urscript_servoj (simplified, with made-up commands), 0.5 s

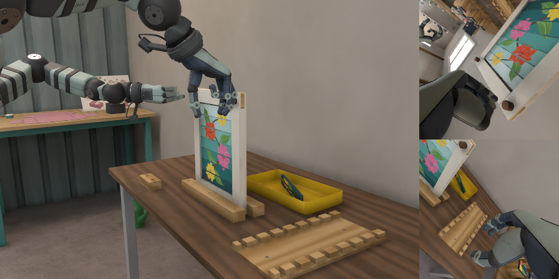R joints 162 49 43 99 67 -19 -45, 504 -320 332, 0 0 -100, 100 0 0, 40, tips 13 13 104, 20 65 106, 5 66 105, -8 34 55. L joints 123 47 49 108 -15 18 -163, 642 116 319, 100 0 -1, 0 100 1, 0, tips 18 -37 68, 14 -45 106, 5 -36 62, -8 -34 55. Torso joints 598. Base. Camera 174 -912 422, 47 86 -21, 87 -49 -3
right: servoj([2.8193, 0.8487, 0.7451, 1.7292, 1.1619, -0.3230, -0.7848])
right: rq_move(129)
right: set_thumb([0.013, 0.013, 0.104])
right: set_index([0.020, 0.065, 0.106])
right: set_middle([0.005, 0.066, 0.105])
right: set_ring([-0.008, 0.034, 0.055])
left: servoj([2.1532, 0.8180, 0.8509, 1.8837, -0.2675, 0.3182, -2.8452])
left: rq_move(255)
left: set_thumb([0.018, -0.037, 0.068])
left: set_index([0.014, -0.045, 0.106])
left: set_middle([0.005, -0.036, 0.062])
left: set_ring([-0.008, -0.034, 0.055])
set_torso([0.598])
set_base([0.000, 0.000, 0.0000])

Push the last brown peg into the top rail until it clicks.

right: set_thumb([0.013, 0.012, 0.104])
right: set_index([0.020, 0.066, 0.106])
right: set_middle([0.005, 0.066, 0.106])
left: servoj([2.2133, 0.9237, 0.8428, 2.0911, -0.2347, 0.4121, -2.8955])
left: set_thumb([0.018, -0.038, 0.068])
left: set_index([0.014, -0.041, 0.105])
left: set_middle([0.005, -0.037, 0.063])
left: set_ring([-0.008, -0.033, 0.056])
set_base([-0.001, 0.000, 0.0002])
